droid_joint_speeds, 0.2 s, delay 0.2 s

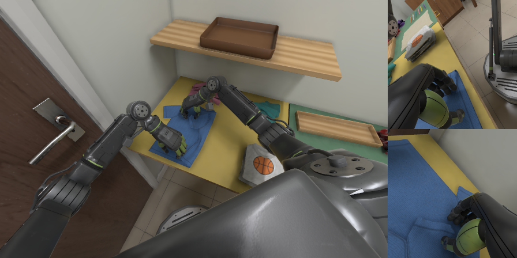R joints 36 32 -28 81 66 -74 -42, 538 -204 26, 0 0 -100, 51 86 0, 30, tips 15 24 125, 21 69 126, 4 69 125, -13 70 122, -28 72 109. L joints 49 7 -59 80 82 -93 -74, 374 -56 39, -1 0 -100, 71 70 -1, 36, tips 15 -21 124, 21 -72 125, 4 -72 125, -13 -73 121, -27 -75 110. Torso joints 367. Base. Head -23 54. Camera 90 -30 586, 54 -23 -81, -39 -92 0

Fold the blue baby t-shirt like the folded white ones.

[0.09, -0.05, -0.03, -0.03, -0.03, -0.05, 0.06, 0.69, 0.000, 0.000, 0.000, 0.000, 0.000, 0.000, 0.000, 0.000, 0.000, 0.000, 0.000, 0.000, 0.000, 0.000, 0.000, 0.00, 0.00, 0.00, 0.00, 0.00, 0.00, 0.00, 0.62, 0.000, 0.000, 0.000, 0.000, 0.000, 0.000, 0.000, 0.000, 0.000, 0.000, 0.000, 0.000, 0.000, 0.000, 0.000, 0.000, 0.000, 0.000, 0.00, 0.00, 0.00]
